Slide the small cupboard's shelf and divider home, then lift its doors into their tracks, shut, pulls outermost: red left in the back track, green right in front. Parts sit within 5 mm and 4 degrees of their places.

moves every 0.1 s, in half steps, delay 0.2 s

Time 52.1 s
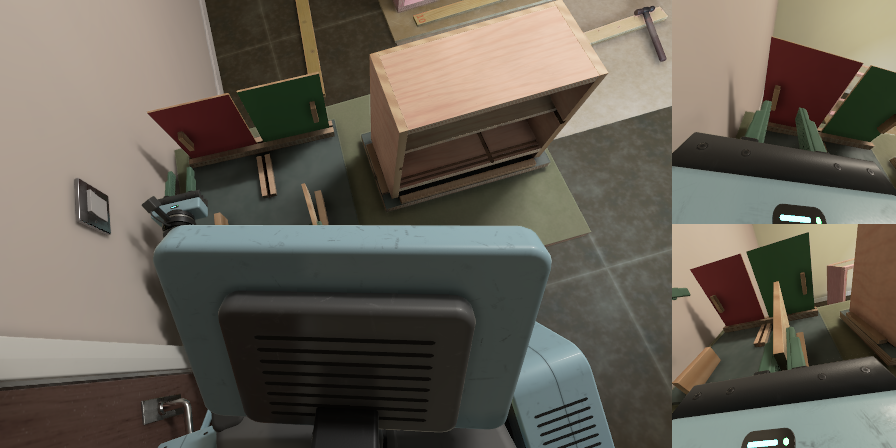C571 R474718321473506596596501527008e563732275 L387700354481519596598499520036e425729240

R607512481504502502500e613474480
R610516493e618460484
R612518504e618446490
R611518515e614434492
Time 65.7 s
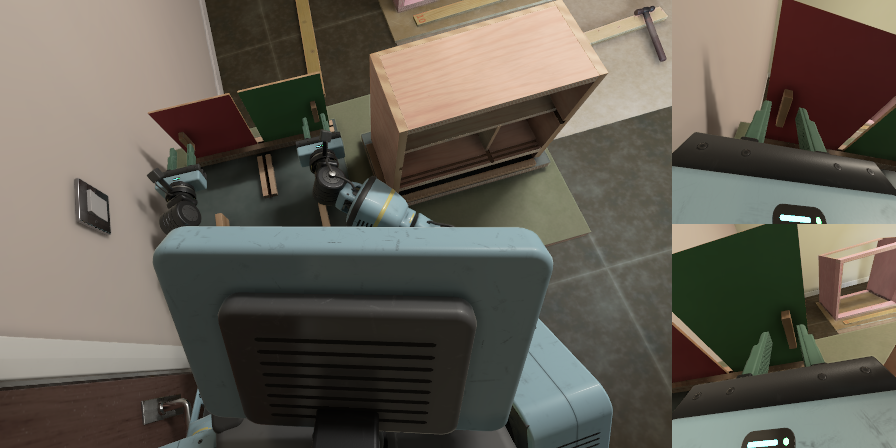C571 R464714398479517596598501521036e539708303 L378714380481518597598499520036e418714257

R499510526 L495510526
R496502510 L496502512
hold
hold
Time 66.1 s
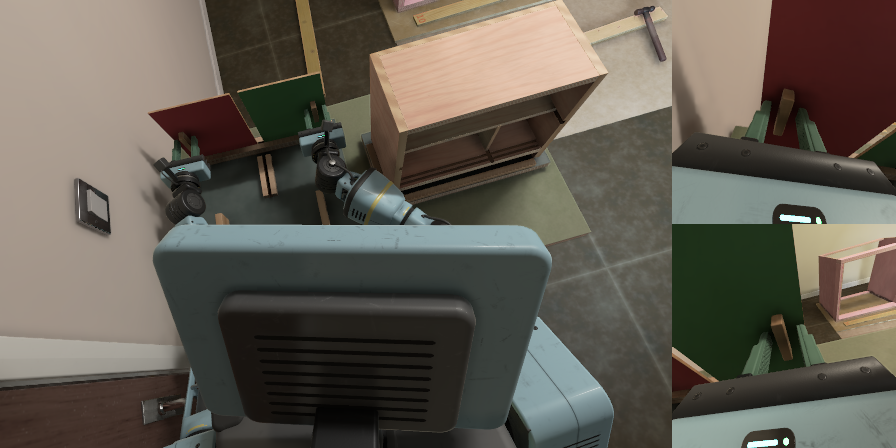C571 R464717406479517596598501521036e535705304 L378717388480518596598500520036e415707262

hold
R500500502500502500464 L500502500500500500464
hold
R500500500500500500500 L500500500
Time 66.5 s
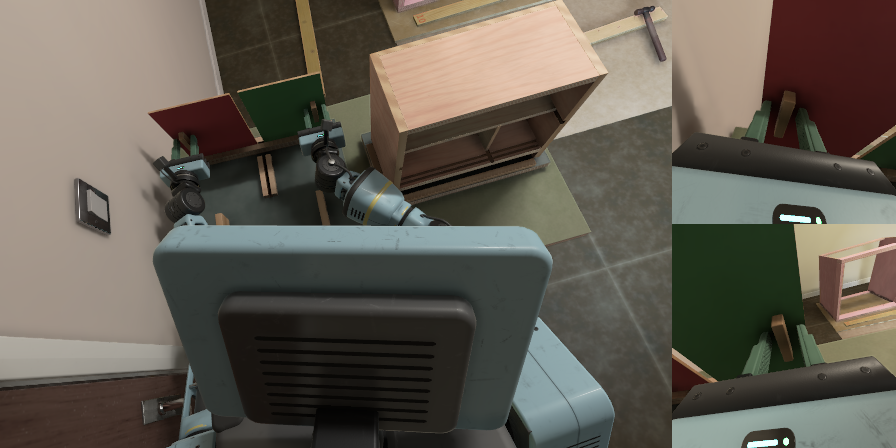C571 R464717406480517596598501520026e534705304 L378717388480518596598500520027e415707262

hold
hold
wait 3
R500484498 L500484498
R500468498 L500466498
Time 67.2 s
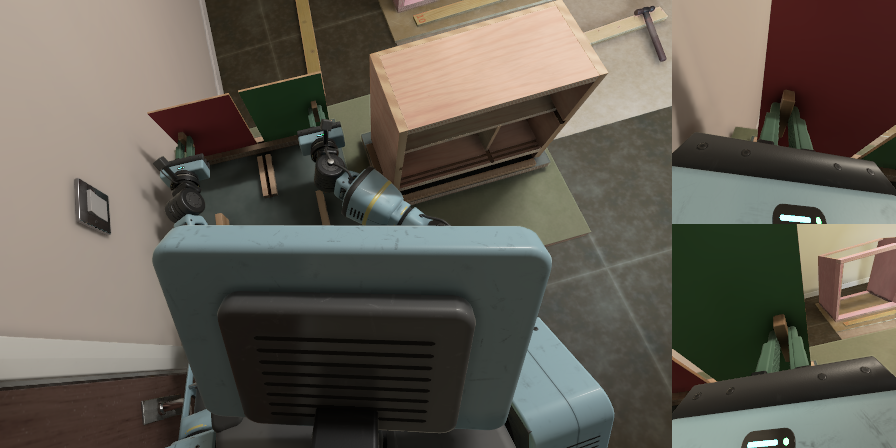C571 R463717406480517596598501521013e534705304 L378717388480518596598500520013e415707262

R502446494e516486513 L504444494
R505438484 L505436484
R513444462 L513446462
R522458439 L518460437
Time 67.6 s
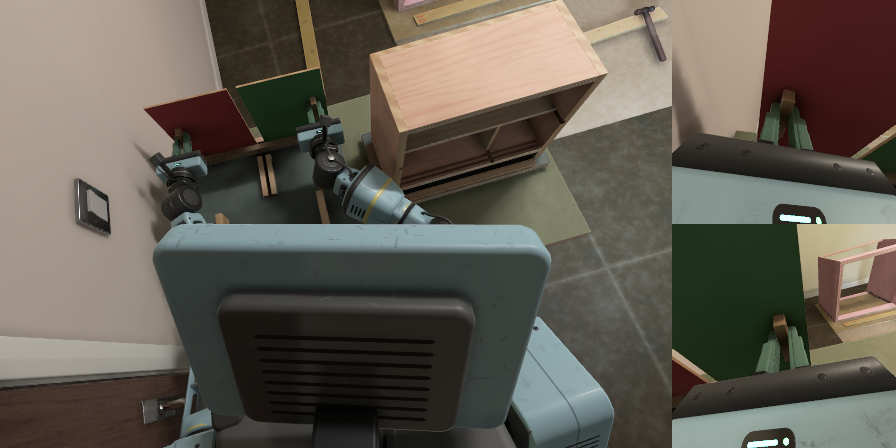C571 R464709405480517596598500521013e537703306 L378709387480518596598501520013e418708262

R529466419 L525466417e545560455
R533468407e558530484 L529466405e546558451
R535476401e555530480 L531474399e544556443
R533486397e547532475 L531484397502502500500e540552439
